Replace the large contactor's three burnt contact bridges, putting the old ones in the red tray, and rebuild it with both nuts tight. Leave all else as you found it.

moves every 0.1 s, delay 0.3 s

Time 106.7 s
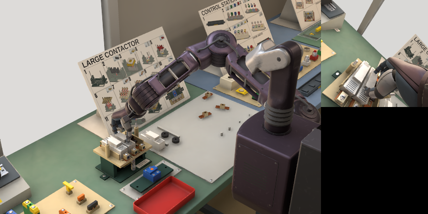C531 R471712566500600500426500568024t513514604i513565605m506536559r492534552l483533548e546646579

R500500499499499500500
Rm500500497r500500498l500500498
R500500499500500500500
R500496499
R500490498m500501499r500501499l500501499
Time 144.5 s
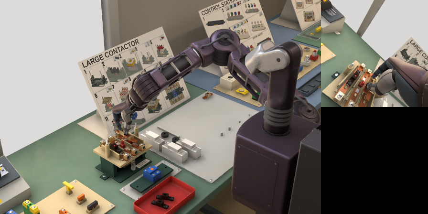C531 R472709566500600500426500567006t513525604i513551606m506537553r492534548l482534544e547647581

R500499499
hold
hold
hold
hold
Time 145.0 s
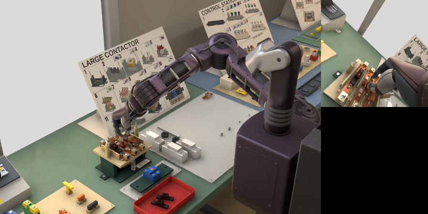C531 R471712566500600500426500567006t513525604i513551606m506537553r492534548l482534544e547649582

R500500499500501500500
R500501500501503500500
R499502500
R500503500
R500504499
R501505499
R500505498
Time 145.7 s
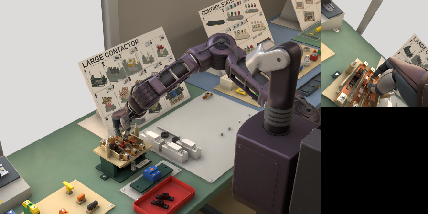C531 R471712566500600500427499569006t513525604i513551606m506537553r492534548l482534544e546649581

R500505499
R500504499
R500504499t502514496m499501499r500501499l500501499
R500503498
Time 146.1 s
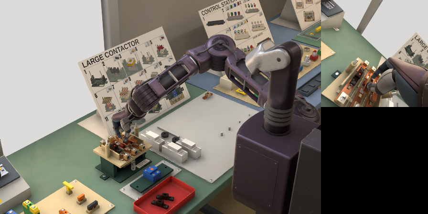C531 R471715566500600500427500569006t513525604i513551606m506537553r492534548l482534544e546650581

hold
hold
hold
R501499499t501507498i501494498r500501500
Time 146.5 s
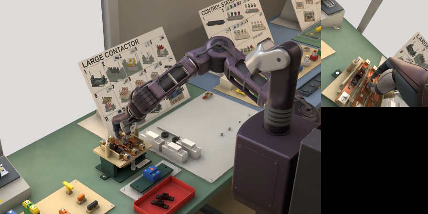C531 R471716566500600500427499569007t513525604i513551606m505538552r492535547l482535543e545651581

Rt500499500i500499500r500499500
Rt500498500i500502500r500499500
Rt500496500i500504500r500499500
R500499499t500493500i500509500m500500502r500500501l500500501
Ri500508500m500497504r500500503l500498504
Rt500497500m500499504r500500506l500499503
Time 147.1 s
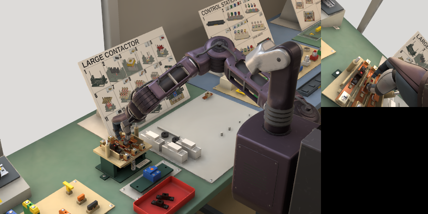C531 R471716566500600500427499569011t513523605i513553606m505538552r492534547l482535543e545651582

Ri500501500m500500505l501498503
R500495498t500501500m500500505r500499503l501500504
R500489498m500500505r500500502e501491497
R500483498m500499503r500500502
